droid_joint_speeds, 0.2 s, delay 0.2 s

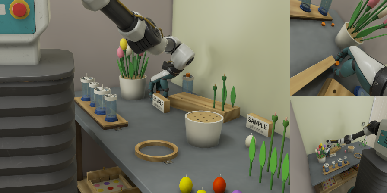R joints 36 39 37 68 -72 -82, 468 -513 15, 0 0 -100, 74 67 0, 31, tips 15 24 125, 24 70 125, 6 70 125, -10 40 66, -21 40 60. Torso joints 443. Base. Camera -1165 -150 523, 94 -18 -29, -18 -98 1

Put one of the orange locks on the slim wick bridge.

[0.00, 0.00, 0.00, 0.00, 0.00, 0.00, 0.84, 0.000, 0.013, 0.001, 0.000, -0.018, 0.000, 0.000, -0.018, 0.000, 0.000, 0.000, 0.000, 0.000, 0.000, 0.000, 0.000, 0.000, 0.000, 0.00]
